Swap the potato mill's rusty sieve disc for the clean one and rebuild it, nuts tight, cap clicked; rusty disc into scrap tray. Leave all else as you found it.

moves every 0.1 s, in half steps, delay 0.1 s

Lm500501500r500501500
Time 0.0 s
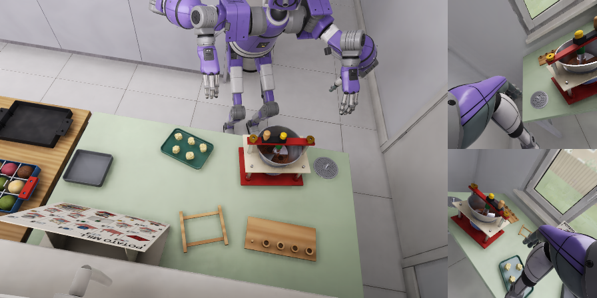C558 R503687438500600500521500402096t515488623i521606624m504606625r487607622e450660516 L626699437500600500479500598096t515512623i521394624m504394625r487393622e667700494

Rt500506501i500494501m500494500r500494500 L497494497500510500500t500494501i500506501m500506500r500506500e504492502
Rt500511501i500489501m500488500r500488500 L493486495500524500500t500489501i500511501m500512500r500512500e512478507
Rt500511501i500488501m500488500r500488500 L490480494500532500500t500488501i500512501m500512500r500512500e519470512
Rt500512500i500488500m500488500r500488500 L490478492500534500500t500488500i500512500m500512500r500512500e517468511
Rt500512500i500489500m500488500r500488500 L490476492500536500500t500488500i500511500m500512500r500512500e515470511
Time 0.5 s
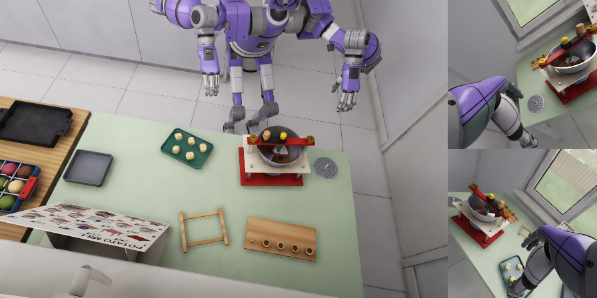C558 R503687438500600500521500402075t515501625i521591626m504592625r488592622e450660516 L624695436500600500501500600074t515498624i521409626m504408625r488408622e670694496

Rt500512500i500490500m500488500r500488500 L489478491499534502500t500488500i500510500m500512500r500512500e508472506
Rt500501500i500501500m500499500r500495500 L489478491499534502500t500498500i500500499m500501500r500505500e507478505
Rt501515499i500493500m500497500r500495500 L490478492499536502500t501485498i500508499m500503499r500505500
Rt500501500i500497500m500497500r500497500 L490478492500534500500t500499500i500503500m500503500r500503500
Rt500503500i500496500m500495500r500497500 L489478491500534500500t500497500i500505500m500505500r500503500
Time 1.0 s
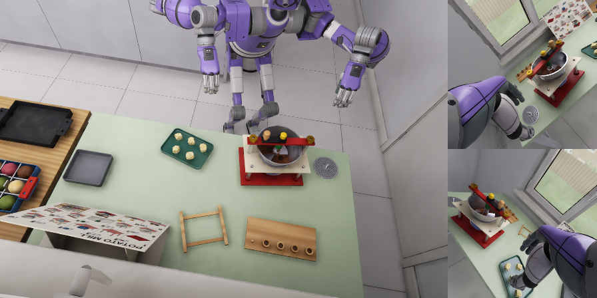C558 R503687438500600500521500402051t516516624i521581626m504583625r488580622e450660516 L622690434500600500530500595049t516483624i521420625m504418625r488420622e671689497

Rt500508499i500495499 L489478491500534500500t500493500i500505500m500502500
Rt502526495i500486498m500494499 L488478493500536500500t501475495i500514498m500505499
Rt500505499i500496499m500497499 L492482494499526502500t500495500i500503500m500502500
Rt499489501i500504500m500500501 L497492497499512502500t499510501i500495501m500500501
Rm500502500
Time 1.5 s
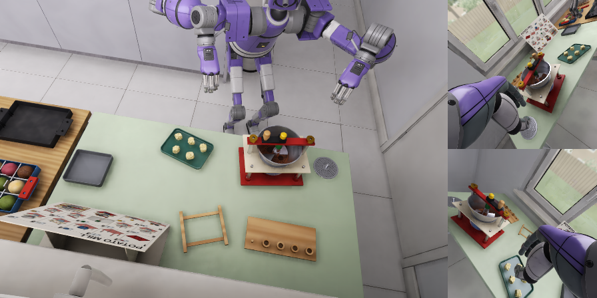C558 R503687438500600500521500402031t516528623i521572624m504576625r488579622e450660516 L619685432500600500555500584031t516472623i521429625m504423625r488421622e668687493

Ri500504501m500501500
hold
hold
R496500498501502498500
R492502499500504494500
R487506499502508490500
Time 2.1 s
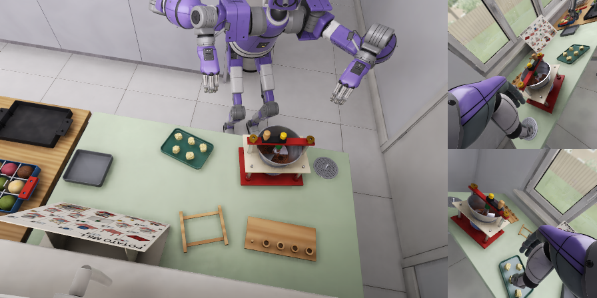C558 R503687438500600500520500402047t515516624i521578626m504577625r488579622e450660516 L619685432499600500555501583046t515483624i521423626m504422626r488421622e668687493

R486508498502512486500e490528503
R484510496502514484500
R485514494504516480500
R487518490507518477500e489552491
R492522488509518473500e492554488
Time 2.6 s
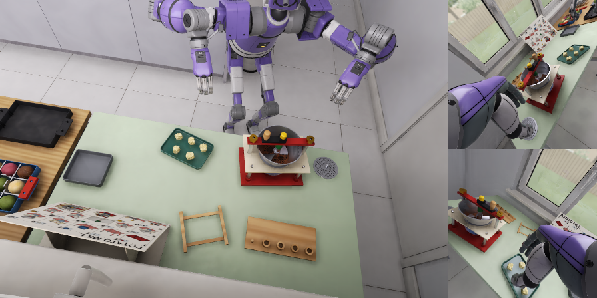C558 R500689437515599502509500400047t515516624i521578626m504577625r488579622e447669516 L619685432499600500555501584046t515483624i521423626m504422626r488421622e668687493

R502524486510516471500e496560479
R514526482510514471500e500560470
R526526478512514470500e506564459
R540524476516510472500e515560448 Le503498503
R558518474515506474500e524552436
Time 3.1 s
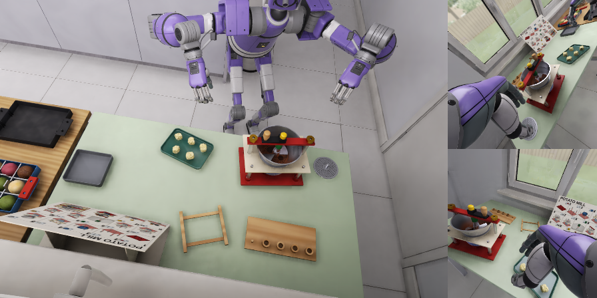C558 R504696432543590508495511401047t515516624i521578626m504577625r488579622e448688506 L619685432499600500555501584046t515483624i521423626m504422626r488421622e668686494

R573512474515504478500e532544429
R588510476518502483500e542532420
R599504480520500489500e550516417
R607500486521498496500e557500415
R611498494520498504500e566484415
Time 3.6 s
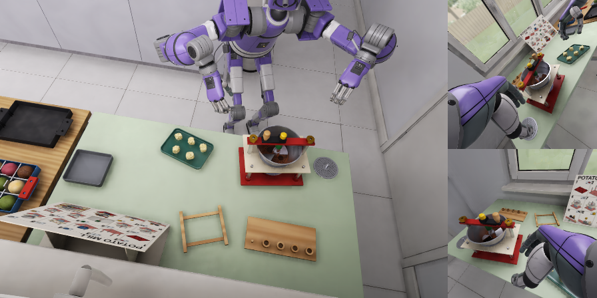C558 R524698427557580520496527404047t515516624i521578626m504577625r488579622e456695489 L619685432500600500555500584046t515483624i521423626m504422626r488421622e668686493

R610494500519500512500e570470420
R607492507517502518500e574454426
R597490512512504524500e576440436
R585486515505508530500e573432450
R572484514500510532500e572426461
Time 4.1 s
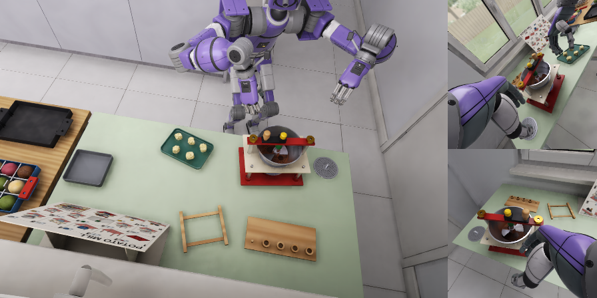C558 R552697428547582533490541409047t515516624i521578626m504577625r488579622e476686469 L619685432500600500555500584046t515483624i521423626m504422626r488421622e668687493

R559482514494514534500e572422471 Le500504500
R546480510490516535500e568424482
R534478507486518533500e561420495
R524478505483520530500e556428501
R516474504482518527500e549436507
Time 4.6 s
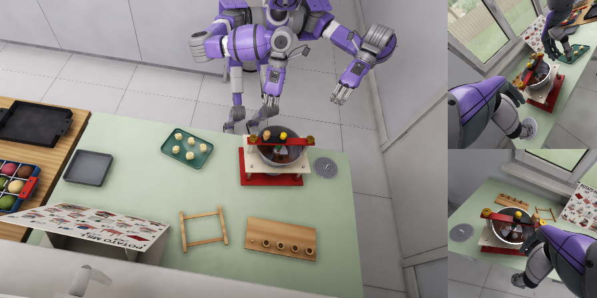C558 R566692431521596521464527411047t515516624i521578626m504577625r488579622e497661462 L619685432499600500555500584046t515483624i521423626m504422626r488421622e668687493

R508476501481518525500e546442510
R504476500483516521500e538448513
R503478499484514517500e531458513
R501482498488512514500e526470511
R500488500490508509500e516480509
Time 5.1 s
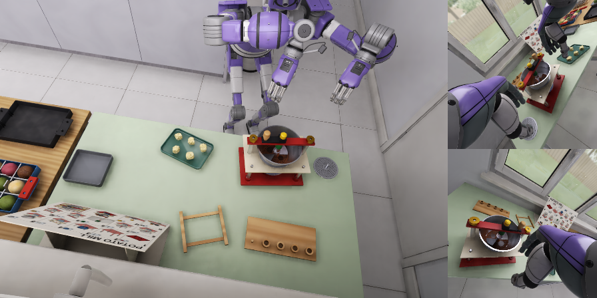C558 R567686430503600503448505415047t515516624i521578626m504577625r488579622e507649465 L619685432499600500555500584046t515483624i521423626m504422626r488421622e668687493

R500494500494504504500e508488506
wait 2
R500500500
hold
B501499500
B504496500
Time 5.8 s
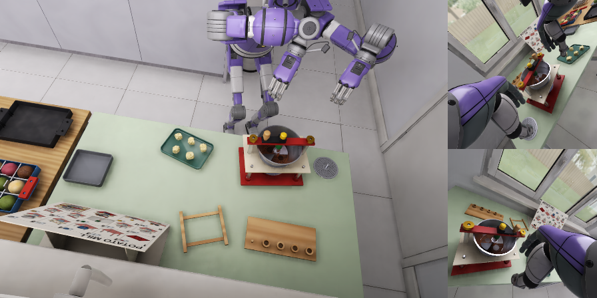C558 R567685430500600500445500416047t515516624i521578626m504577625r488579622e508648466 L619685432499600500555501584046t515483624i521423626m504422626r488421622e668687493

B511489500
B519482500
B526475501
B530471501
B533468501
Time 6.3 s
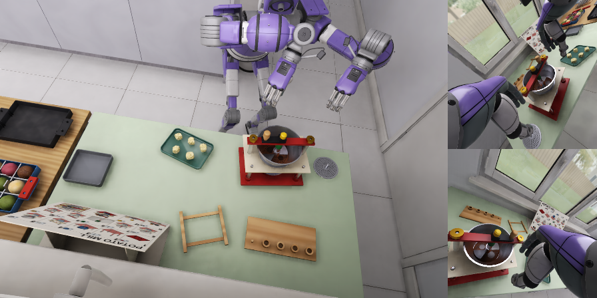C558 R561685420500600500445500416047t515516624i521578626m504577625r488579622e502647458 L613685421499600500555501584046t515483624i521423626m504422626r488421622e662687485

B534467501
B534467501
B532469501
B529473500
L501500503 B523478500
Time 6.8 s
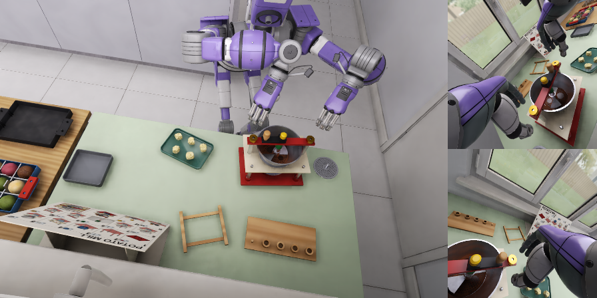C558 R547685397500600500446500416047t515516624i521578626m504577625r488579622e487648433 L599685398500600500555500584046t515483624i521423626m504422626r488421622e647687461

B516484500
B508492501
hold
hold
hold
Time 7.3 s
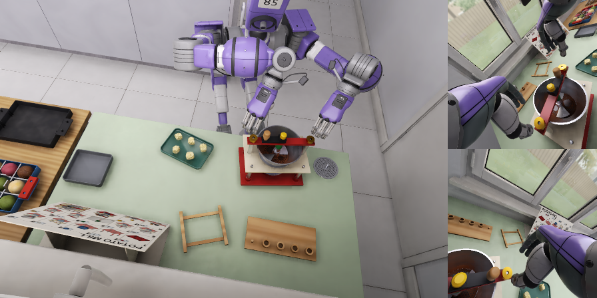C558 R544685392500600500446500416047t515516624i521578626m504577625r488579622e484648428 L596685394499600500554500584046t515483624i521423626m504422626r488421622e644687456

hold
hold
hold
hold
R499534497 L497534501
R497570497 L494568500
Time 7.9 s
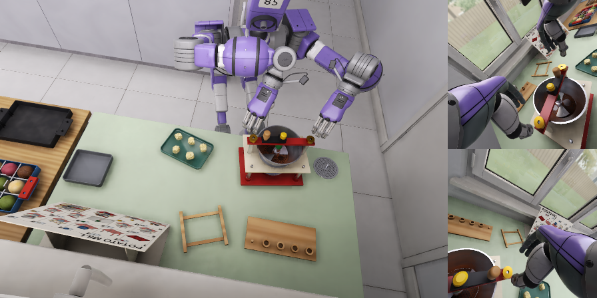C558 R544685392500600500446500416047t515516624i521578626m504577625r488579622e484648428 L596685394499600500554500584046t515483624i521423626m504422626r488421622e644687456

R498580495 L494580498
R499568497 L494570498
R498554499e495520491 L498554499
R498540499 L500538500
R500520500 L500520500
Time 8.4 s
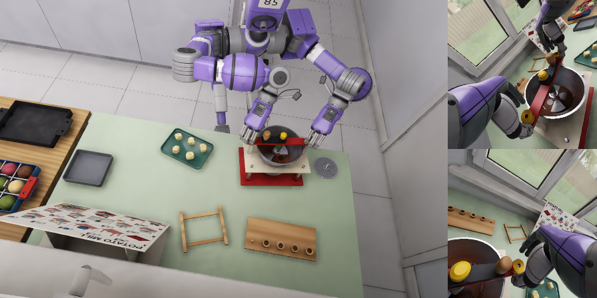C558 R543702391500600500446500416047t515516624i521578626m504577625r488579622e482655424 L595702393500600500554500584046t515483624i521423626m504422626r488422622e647698459

hold
hold
Rt500504500i500497500m500498500r500497500 Lt500497500i500503500m500503500r500503500
R500500500t500509500i500491500m500492500r500491500 Lt500491500i500509500m500509500r500509500
Rt500512500i500488500m500489500r500488500 Lt500488500i500513500m500513500r500512500
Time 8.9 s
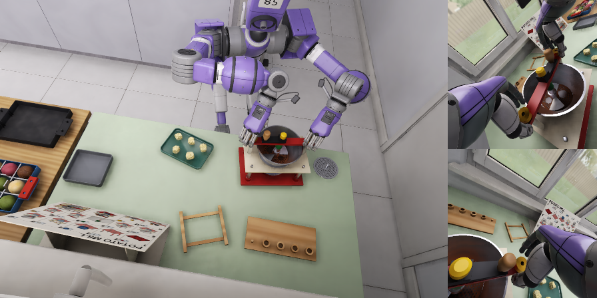C558 R543705391500600500446500416043t515518624i521576626m504576625r488577622e482656423 L595705394499600500554500584042t515482624i521425626m504424626r488423622e647699460

Rt500511500i500487500m500488500r500488500 Lt500489500i500513500m500513500r500512500
Ri500494500m500493500r500494500 Lt500497500i500506499m500506499r500505500
Rt500497500m500495500r500495500 Lt501497499m500501499r500506500
Rt501505498i500496498m500499499r500495500 Lt501488496i500507497m500502498r500505500
Rt501515496i500491497m500498498 Lt502479494i499511497m500504498
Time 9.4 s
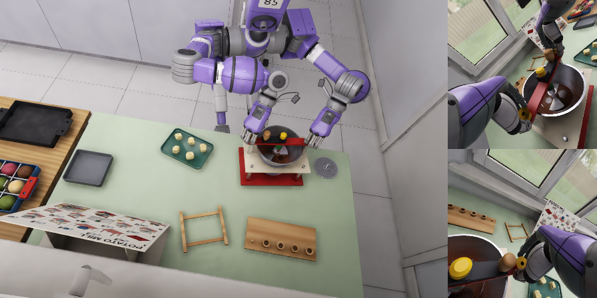C558 R543705391500600500446500416025t515524625i521564626m504564626r488563622e482656423 L595705394500600500554500584024t515475624i521436625m504436625r488438622e647699460

Rt502524493i499488496m500496498 Lt502477493i499512496m500505498
Rt502524493i499487496m500495498 Li499513496m500506498r500501500
R500500500500492500500m500494498r500499500 L500500500500492500500i499514496r500501500
R498500499500456500500i499486496 L500500500500456500500
R498500499500416500500t501518494i499488496m501495498e427516515 L499500497500416500500
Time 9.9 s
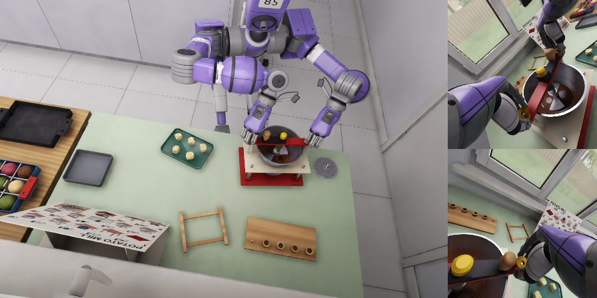C558 R544705391500600500451500413022t515527624i521564625m503564625r488559622e482657423 L595705394499600500549500587021t515472624i521436625m504436625r488441622e648700460

R498500499500396500500t501516496i500489497m501496499 L499500497501396498500
R500500500500394500500t500519494i500488496 L499500497500394500500e477456471
R500500500500392500500t500521493i500487495m500495498e418540527 L499500497500394500500e475424470
R497500501500398500500t500517495i499490497m500496498 L501500498500400500500t502484496i500510497m501505499e470408473
R498500499499436497500t501506499i500497500m500498500 L501500498500436500500t501494499i500503499m500502500e478430485
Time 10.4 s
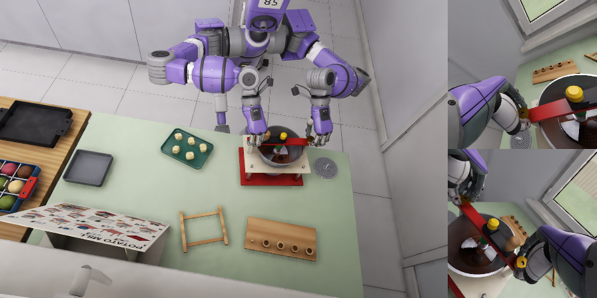C558 R544705392499600500549501413022t515527624i521563625m504564625r488558622e458666429 L595705393500600499451500587021t514473624i521437626m504436625r488441622e642685454

R499500497499484497500t501499500i500501500m500501500r500501500 L501500498500484500500t501500500i500499500m500499500r500499500e497464501
R501502498500538500500t500498500i500501500r500502500 L501500498500540500500t501501500i499498500r500498500e533478531
R501502498502582501500t499498500i500502500m500502500r500503500 L500502500500584500500t501501500i500498500m500498500r500497500
R502500496500604500500t499498500i500502500m500503500r500503500 L501500503500604500500t501501500i500497500m500497500r500497500
R502500496500608500500t500495500i500507500m500506500r500507500e586460475 L501500503502608501500t499504500i500493500m500494500r500493500e546524545
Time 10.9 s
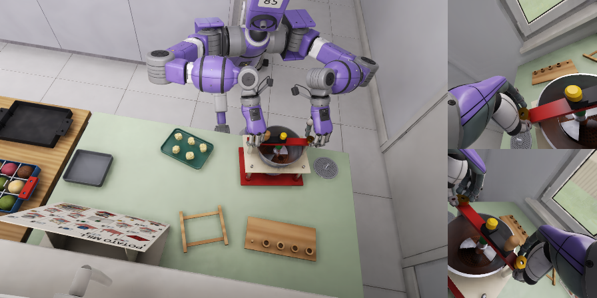C558 R543705392500600501521501402027t516524624i522566626m504566625r488561622e461664428 L595705393500600500480500598027t515476624i521434626m504434625r488439622e647680458

R499500497500608500500t500496500r500511500 L500500500499608502500t500505500m500494500r500488500
R498498499499602502500t499505500i499495499m500497500r500498500 L500498500499604502500t500495500i500505500m500504500r500502500
R502498501499564502500t499509500i499493499m500492500 L502498501499564502500t501493500i500506500m500505500r500505500
Rt499506500i500494500m500493500r500494500 Lt501493500i500506500m500505500
Rt500502500i500496500m500495500r500498500 Lt500499500i500506500m500505500r500503500
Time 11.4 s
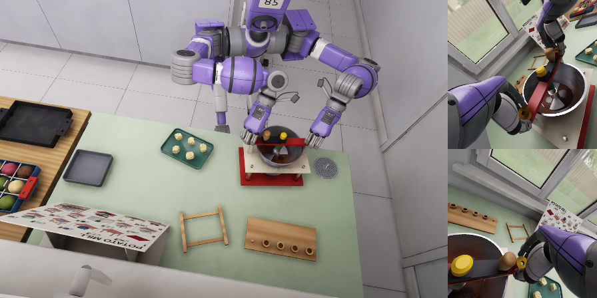C558 R544705391501600500446500416024t515527625i521565625m504565625r488563622e481657423 L595705394500600500554500584025t515474625i521434626m504434625r488437622e653686465

R498500499499492502500t500500499i500496500m500501500 L498500499499492502500t500495499i500504499m500501500r500503500
R500500500499456502500t501509498i500497499m500498499r500498500e461500510 L498500499500458500500t501486496i500507497m501502498r500503500
R501500503500420500500t501518495i500493497m500495498 L500502500500420500500t503477493i499511496m501504498
R498500504501402498500t501522494i499491497m501493498 L498500499500400500500t504476492i499513496m500505498
R497500501501396498500t500522493i499489496m501492497e412532524 L499500497500396500500i499514496e469470466
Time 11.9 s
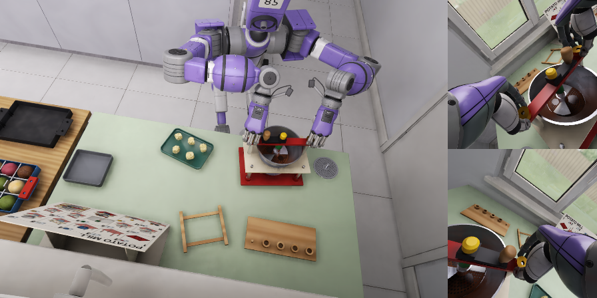C558 R544705391500600500483500402021t517529624i521564625m504565625r488560622e475658425 L595705394499600500518500598021t514472624i521435625m504436625r488440622e653684465

R498500499500398500500 L500500496500400500500t504478493m500506498
R498500499500404500500 L500498496499404497500e449462455
R499500497499438497500 L500498496499438497500m501505498
Rt499521493 L499500497499476497500
L501500498
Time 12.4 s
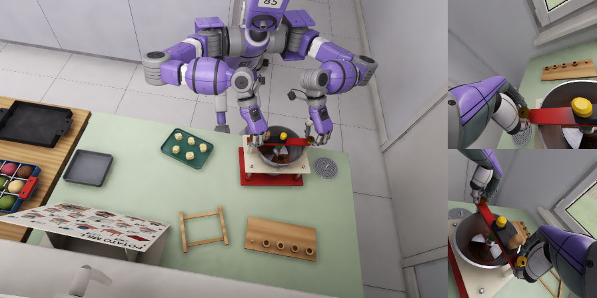C558 R544705392500600500553500415020t517529624i521563625m504564625r488560622e458666430 L595705393500600499447501585021t513472624i521436626m504437625r488440622e643677456

R500500496500500500500
hold
Rt498516495i500492498m500495498 Lt504483495i500510497m500504499
Rt499506498i500497499m500498499 Lt501494499i500504499m500501500e501490503
R500500494500498500500t500499500i500501500m500501500r500501500 L502500494t500501500i500499500m500499500r500499500
R505500483t500499500r500502500 L508500486502500501500t500501500m500499500r500498500e502482505
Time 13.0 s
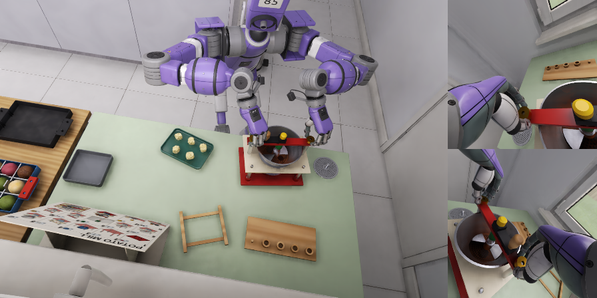C558 R544705392500600500554500416022t517527624i521564625m504565625r488560622e457667430 L595705393500600499446501584023t513474625i521435626m504437625r488440622e643675456

R510498471t500499500i500502500m500502500r500503500 L514500476t500500499i500497500m500498500r500497500e502482505
R505500467501504498500t499502499i500503500m500503500r500503500 L510500470500504500500t501499499i500497500m500497500r500497500e496494498
R496502468500508500500t497503499i500506500m500506500r500507500 L501500470500508500500t501497499i500494500m500494500r500493500
R494502467500510500500t495502498i500512500m500511500r500515500 L498502469500510500500t503497499i500490500m500489500r500485500
R497502466498512499500t493505498r500512500 L500502470500510500500t504494499i500491500m500490500r500488500
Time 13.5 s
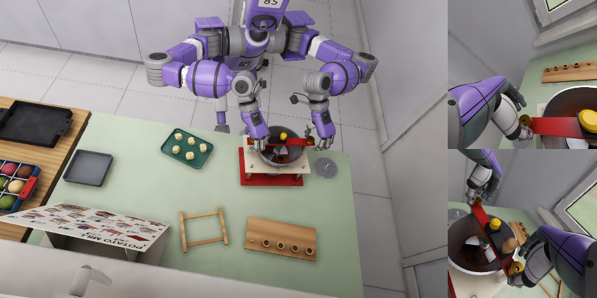C558 R544704387499600500551501414045t520510625i521569625m504570625r487567622e460667428 L596704389500600500449500586045t512490625i521430626m504431625r488433622e642673456

R505502472498512499500t494510498r500508500 L507502473500510500500t503490499r500491500
R514500477498510499500t497514499 L515502478500510500500t501487499
R519500484500510500500t501514500 L521502485500510500500t498486499
R520500493500510500500t505511500 L523502492500510500500t495488500
R523500503500510500500t506508500 L523502503500512500500t492493500
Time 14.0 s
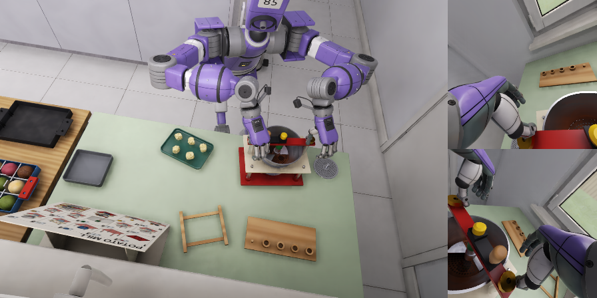C558 R545705381500600500543500410045t508518623i521577625m504578625r487578622e463667426 L598704383500600500457500590044t522481624i521422626m504423625r487422622e642674455

R520500508500510500500t507503501i500500501 L520502508500510500500t491498500
Rt508499501 L511502509500508500500t492503500
Rt507495502 Lt493507501
R501502503t506492502 L501502503t495509501
Rt504491501 Lt497511501
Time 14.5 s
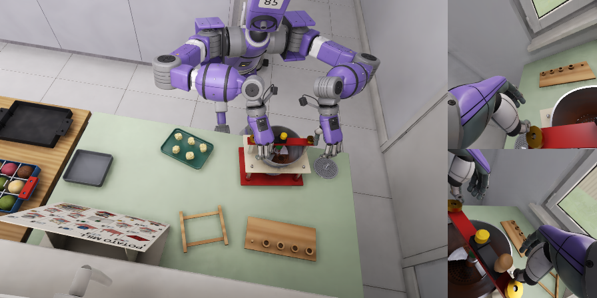C558 R548704381500600500539500408037t516525624i521578626m504578625r487578622e467665425 L601704384500600499462501592037t513475623i521422626m504423625r487422622e645675458

R502502505500502500500t503489501 Lt499511501
R503502510500504500500t502488501 L501502509500504500500t500512501
R504502517500506500500t500488501e501490503 L501502518500506500500t501511501
R500502522500508500500t499488501 L497502523500508500500t502512501
R493502523500508500500t497487500 L491502522501508498500t503513500
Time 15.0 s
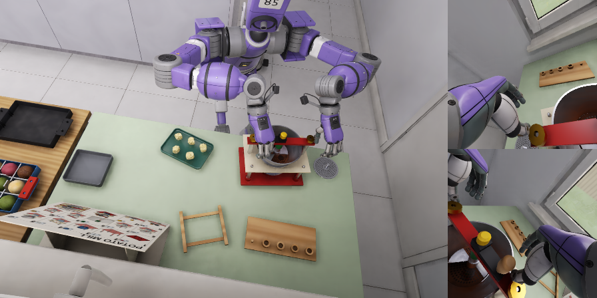C558 R550704383500600500536500407042t520521624i521577626m504578625r487578622e467664425 L602704385500600499464501593042t511480624i521422626m504423625r487422622e647675459

R483502519500508500500t495487500 L482502518503510499500t504512500
R478502512500508500500t493489500 L477500514502508501500t506510500
R476502505500506500500t493493500 L474500506500508500500t507505500
R475500498500506500500t492498499 L474500500500508500500t508501501
R475500492500508500500t492502499 L475500492500508500500t507497501
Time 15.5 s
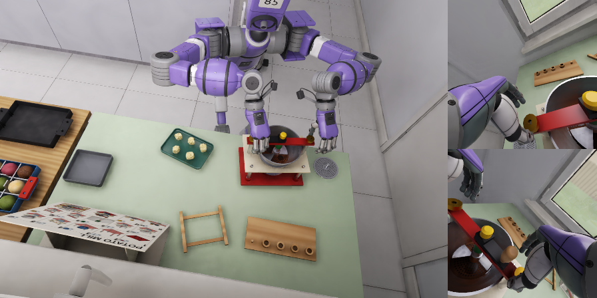C558 R545705387500600499529500404057t518506625i521577626m504578625r487578622e464664427 L597704389500600499472501596057t513495624i521422626m504423625r487422622e647676460

R480500485500508500500t493506499 L480500485500508500500t506494501
R486502481502508501500t494509500 L486502481500508500500t505491500
R492502477502508501500t496511500 L492502477500508500500t504489500e490496492
R500500478500508500500t499512500 L500502478500508500500t502487500
R507500479500506500500t502512500 L508500480500508500500t499486500
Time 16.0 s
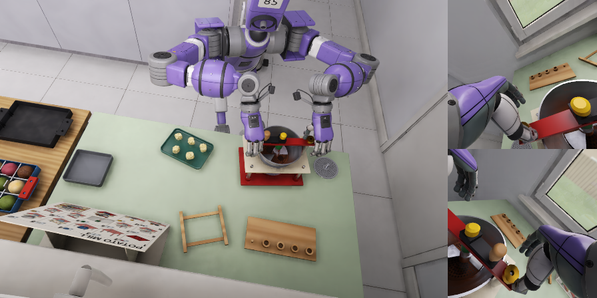C558 R542705383500600500522500402053t508510624i521577626m504578625r487578622e463664427 L594704385500600499478501598054t521491625i521422626m504423625r487422622e644675457

R513500484500506500500t505511500 L515500485500508500500t496487499
R518500488500508500500t508510500 L520502489500508500500t493490499
R521500496498508499500t508507500 L521502496500508500500t492494499
R523500503498508499500t509503501 L521502502502508501500t490499500
R519502512500508500500t509498501e517490496 L519502512502508501500t491503500
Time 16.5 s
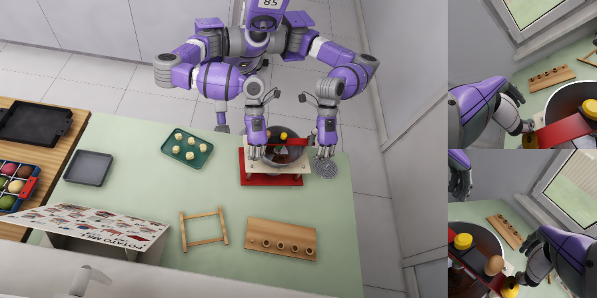C558 R545704380500600500516500401039t511524623i521577626m504578625r487578622e467664425 L597704382500600499484501599038t520475623i521422626m504423625r487422622e646676458

R514502519500508500500t508495501e515484500 L515504517500508500500t492507500
R508502523500508500500t506491501e508488501 L506504522500510500500t494510501
R501502524500508500500t503488501e502496501 L499504523500510500500t496512501
R492502520500508500500t500487501 L491502522500508500500t500513501
R484502517500508500500t497487501 L483502519500508500500t503512501
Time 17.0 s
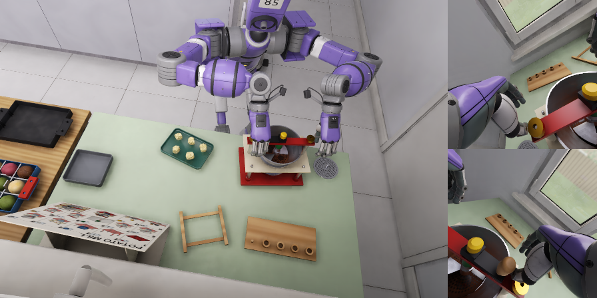C558 R547704385500600499509499400041t523521624i521577626m504578625r487578622e470661425 L599704387500600499491501600043t508480623i521422626m504423625r487422622e650677462

R479502513502508501500t493488501 L478500512502508501500t505510501
R475502507502508501500t491491501 L475500507502508501500t507506501
R475502498500508500500t490495500 L475500498500508500500t509503501
R475500492500508500500t489501500 L475500492500508500500t510498501
R480502485500506500500t490505499 L478500485500508500500t509494501
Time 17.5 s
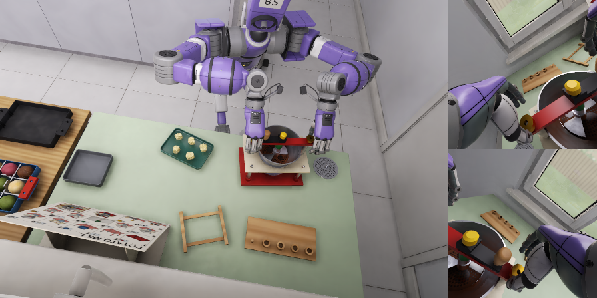C558 R542704386500600500502500400057t518505625i521577626m504578625r487578622e467661426 L595705388500600499498501600057t511494624i521422626m504423625r487422622e649678462

R485502479500506500500t493509499 L484500481500508500500t507490500
R492502477500508500500t497512499 L494500478500508500500t504487500
R500500478500508500500t500512500 L501500477500508500500t501486499
R508500480500508500500t503512500 L508500480500508500500t498486499
R516500483500508500500t506511500 L517502485500508500500t495488499
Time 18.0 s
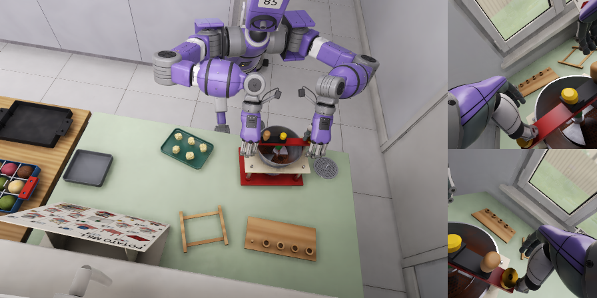C558 R540705381500600500495500400050t506513624i521577626m504578625r487578622e468662426 L592704384500600500505500600047t523485624i521422626m504423625r487422622e646678458

R521500491500508500500t509509500 L523502490500508500500t492492500
R522500498500508500500t510505501 L523502497500508500500t491497500e511498511
Rt511500501 L517504501t490502500
R510502502t510495502 Lt491506500
Rt507492501 L503504503500502500500t493509501
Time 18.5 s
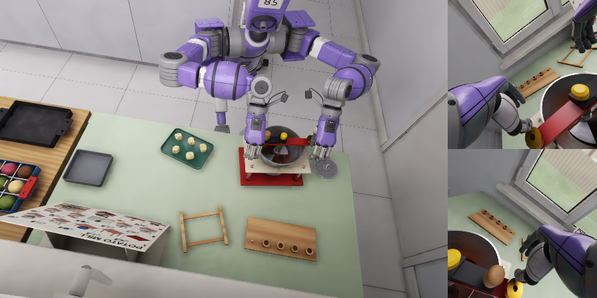C558 R543704380500600500491500400037t515526623i521577626m504578625r487578622e472661424 L596704382500600500509501600036t516474623i521422626m504423625r487422622e648678460

Rt504490501 Lt495511501
Rt502490501 Lt497512501
R505502509500504500500t500489501 L506502507500504500500t499513501
R509502515500506500500t499488501 L510502513500506500500t500514501
R511502520500508500500t498488500 L509502519500508500500t502513501
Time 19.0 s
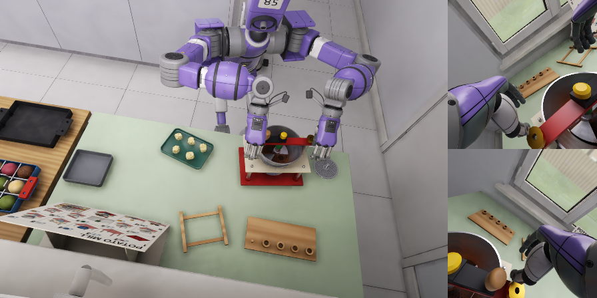C558 R544704380500600500489500401041t520522624i521577626m504578625r487578622e473661424 L596704382500600499511501599041t511479624i521422626m504423625r487422622e648678460

R505502524500508500500t496487500e508490501 L503504523502510501500t503514501
R498502525499508502500t495487500e503488503 L496502524500510500500t505512500
R491500522499508502500t493490500 L489500521500508500500t506508500
R484500517500508500500t492496500 L482500517500508500500t506502500
R478502511500508500500t493501500 L480500511500508500500t505497500
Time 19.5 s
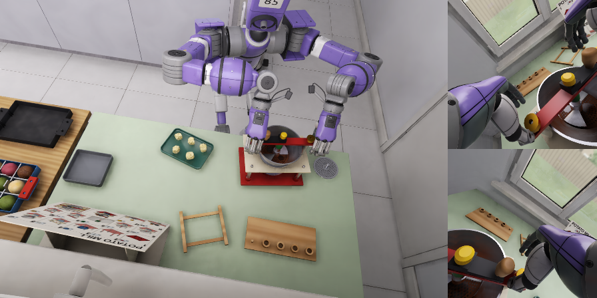C558 R544705386500600500481500402057t516506624i521577626m504578625r487578622e474659425 L596705388500600499519501598057t514495624i521422626m504423625r487422622e651679464

R479500504500508500500t495505500 L481500505500508500500t503494500
R478500500500508500500t498507500 L481500499500508500500t502492500
R482500492500508500500t500509500 L482500492500508500500t501491500
R484500487502506501500t502509500 L482500486500508500500t499490500
R488500482502508501500t504510500 L488500482500508500500t497490500
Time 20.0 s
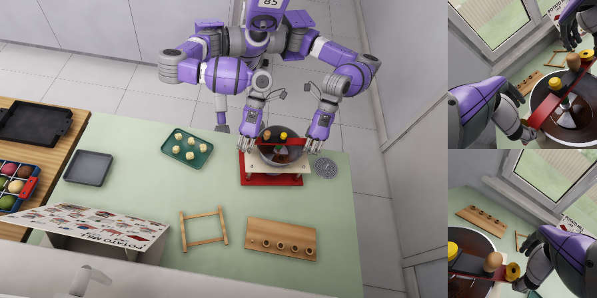C558 R539704386500600500474500403053t510510624i521577626m504578625r487578622e471660426 L591704388500600499526501597053t519491624i521422626m504423625r487422622e650679462

R495502481500508500500t505508500 L498502480500508500500t496491500
R504500480500508500500t505506500 L504502480500508500500t495495500
R509502482500508500500t506504500 L509502482500508500500t493497500
R516502487500508500500t506501500 L516502487500508500500
R520502493500508500500t506497501 L521504491500508500500t493503500
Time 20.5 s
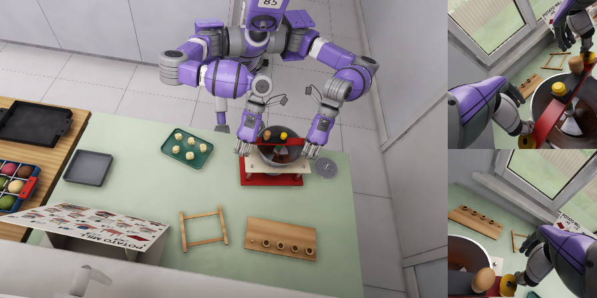C558 R538704381500600500467500405040t513522624i521577626m504578625r487578622e472660425 L590704383500600499533501594040t518478624i521422626m504423625r487422622e647680459

R522502500500508500500t505494501 L522504498502508501500t494506500
R521502507500508500500t504492501 L521502507500508500500t495509500
R516502513499508502500t502490501 L518502514500508500500t498511500
R514502519499508502500t499489501e515490500 L512502518500508500500t500511501
R506502522500508500500t496489501e510490502 L504502521500508500500t503509501
